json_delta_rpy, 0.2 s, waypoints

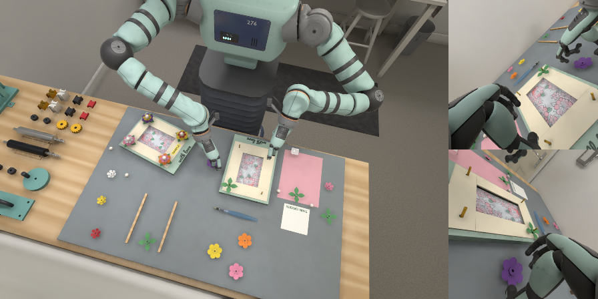R 463 6 31, 0 0 -100, 74 67 0, 37, tips 13 5 95, 12 74 96, 5 36 62. L 397 196 99, 1 -10 -99, -100 5 -2, 32, tips 13 -8 92, 12 -71 92, 6 -36 62. Base. Camera 866 120 911, -46 -9 -88, -25 97 4

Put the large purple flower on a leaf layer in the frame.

{"right": {"position": {"x": -0.8, "y": -0.3, "z": -9.4}, "grip": 0.37, "thumb": {"thumb_x": 0.0, "thumb_y": 5.0, "thumb_z": -4.0}, "index": {"index_x": 0.0, "index_y": -5.0, "index_z": -4.0}, "middle": {"middle_x": 0.0, "middle_y": 0.6, "middle_z": -0.6}}, "left": {"position": {"x": 0.1, "y": 0.1, "z": -0.1}, "grip": 0.41, "thumb": {"thumb_x": -0.5, "thumb_y": -0.9, "thumb_z": -0.5}, "index": {"index_x": -0.2, "index_y": 0.0, "index_z": -0.1}, "middle": {"middle_x": 0.0, "middle_y": -0.3, "middle_z": -0.9}}}
